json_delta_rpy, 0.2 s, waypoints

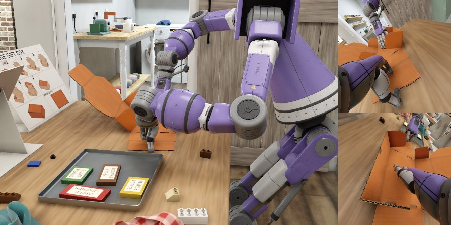R 415 -116 795, -2 -22 -97, 19 96 -22, 29, tips 56 104 74, 27 143 97, 3 152 103, -17 145 98. L 397 235 779, 1 -7 -100, -19 98 -7, 30, tips 16 -15 107, 16 -76 108, 6 -43 74, -10 -40 66. Base. Camera 164 1383 1248, 15 -95 -29, -99 -16 1

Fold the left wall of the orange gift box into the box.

{"right": {"position": {"x": -2.7, "y": -8.4, "z": -12.8}, "rotation": {"roll": -5.3, "pitch": 2.4, "yaw": -0.5}, "grip": 0.14, "thumb": {"thumb_x": 0.7, "thumb_y": 0.1, "thumb_z": -0.1}, "index": {"index_x": -0.2, "index_y": -0.6, "index_z": 0.6}, "middle": {"middle_x": 0.0, "middle_y": -24.5, "middle_z": 20.0}, "ring": {"ring_x": 0.2, "ring_y": -0.8, "ring_z": 0.8}}, "left": {"position": {"x": 1.4, "y": -5.1, "z": 1.5}, "rotation": {"roll": -0.5, "pitch": 0.1, "yaw": -0.1}, "grip": 0.15, "thumb": {"thumb_x": 0.0, "thumb_y": -3.5, "thumb_z": -0.9}, "index": {"index_x": -0.1, "index_y": 0.4, "index_z": 0.2}, "middle": {"middle_x": -0.5, "middle_y": 0.0, "middle_z": 0.2}, "ring": {"ring_x": 0.0, "ring_y": 0.0, "ring_z": -0.6}}, "base": {"forward": 0.0, "left": -0.1, "turn_left": 0.0}}
